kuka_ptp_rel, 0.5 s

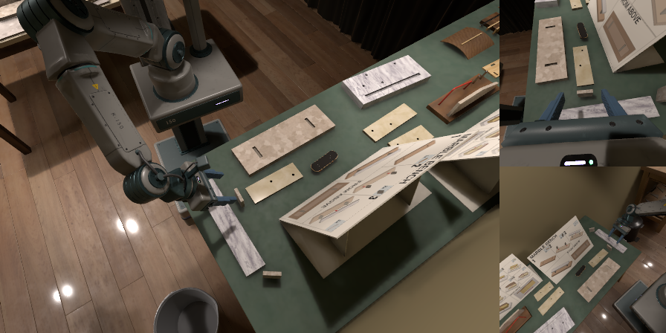R joints -131 -41 -136 99 -164 -59 -111, 556 -8 121, -2 67 -74, 100 2 0, 70. Torso joints 497. Base. Camera 876 -66 789, -45 19 -87, 43 90 -3

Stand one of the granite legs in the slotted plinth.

PTP_REL {A1 1.22, A2 -8.72, A3 0.77, A4 -1.07, A5 0.49, A6 1.49, A7 -4.48}
